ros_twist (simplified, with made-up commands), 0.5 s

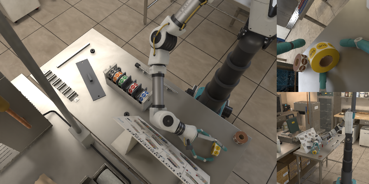R 473 66 31, -13 89 -44, 7 -43 -90, 78, tips 0 -46 199, 39 22 199, -39 23 199. Base. Camera 855 -137 998, -43 -22 -88, -48 87 1

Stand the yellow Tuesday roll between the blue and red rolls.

twist: {linear: {x: -0.001, y: 0.010, z: 0.031}, angular: {x: -0.09, y: -0.03, z: 0.00}}
gripper: {position: 0.078}
thumb: {thumb_x: 0.000, thumb_y: 0.000, thumb_z: 0.000}
index: {index_x: 0.000, index_y: 0.000, index_z: 0.000}
middle: {middle_x: 0.000, middle_y: 0.000, middle_z: 0.000}
cmd_vel: {linear: {x: 0.000, y: 0.000}, angular: {z: 0.000}}
